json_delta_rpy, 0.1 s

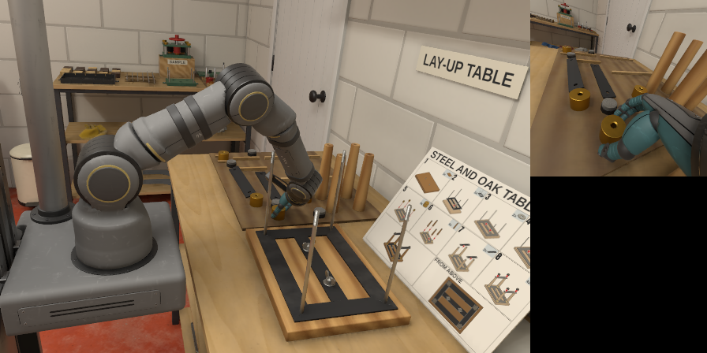R 486 254 32, -34 36 -87, 73 68 0, 50, tips 13 8 104, 20 71 105, 5 71 106. Base. Camera 90 -668 571, 32 86 -40, 95 -31 9

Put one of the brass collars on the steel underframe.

{"arm": {"grip": 0.49, "thumb": {"thumb_x": 0.0, "thumb_y": 1.0, "thumb_z": 0.0}, "index": {"index_x": 0.0, "index_y": -1.0, "index_z": 0.0}, "middle": {"middle_x": 0.0, "middle_y": -1.2, "middle_z": 0.0}}}
